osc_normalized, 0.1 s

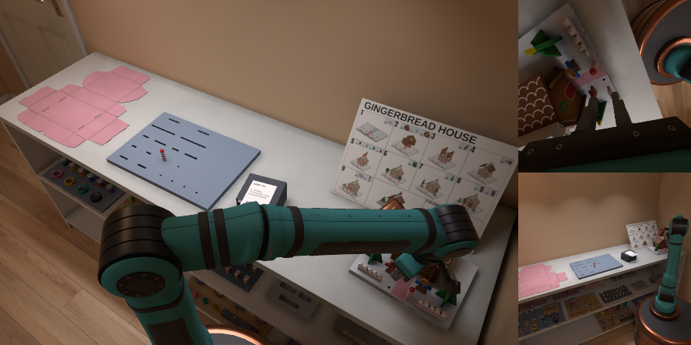R 318 -435 111, 15 20 -97, -79 62 0, 26. Camera -227 -277 959, 66 21 -72, 25 -97 -5

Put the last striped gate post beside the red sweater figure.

[0.061, 0.157, 0.013, -0.021, 0.010, 0.048, 0.47]
